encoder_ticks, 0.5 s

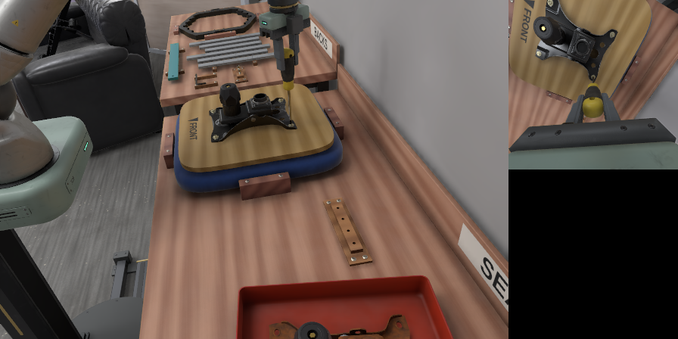R joints -21 44 -12 71 9 66 70, 651 156 256, 0 0 -100, 88 48 0, 31. Torso joints 558. Base. Camera 492 -770 624, 4 81 -58, 99 -13 -11
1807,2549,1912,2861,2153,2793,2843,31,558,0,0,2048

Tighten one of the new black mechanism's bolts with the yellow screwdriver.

1708,2570,1742,2871,2283,2808,3546,21,558,0,0,2048
